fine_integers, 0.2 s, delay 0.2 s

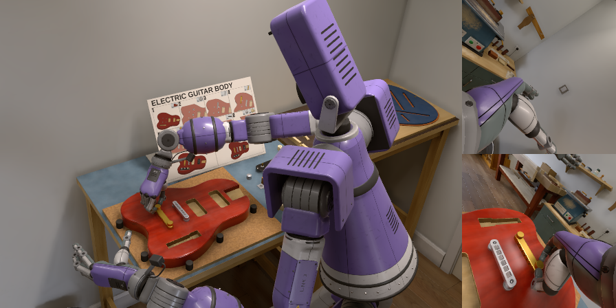R 549 53 68, 0 0 -100, -4 100 0, 6, tips 17 31 107, 18 61 108, 7 43 74, -10 40 66. L 431 432 308, 72 -70 0, -69 -71 12, 96, tips 15 12 123, 21 -106 124, 4 -106 125, -13 -107 122. Base. Camera -185 1080 1181, 35 -74 -58, -89 -46 5
54876,5335,6799,595,-31396,67,631,1707,3112,10676,1787,6143,10797,671,4343,7369,-986,4024,6590,43057,43218,30843,17706,-5919,16919,9600,1504,1197,12309,2111,-10564,12424,397,-10618,12530,-1254,-10691,12154,0,0,0

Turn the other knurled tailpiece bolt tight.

54860,5140,6723,-8743,-30208,69,192,1794,3437,10458,1895,5641,10527,672,4344,7070,-986,4024,6291,43049,43182,30897,17703,-5925,16926,9600,1501,1195,12309,2112,-10563,12425,395,-10616,12531,-1257,-10692,12153,-15,-16,1
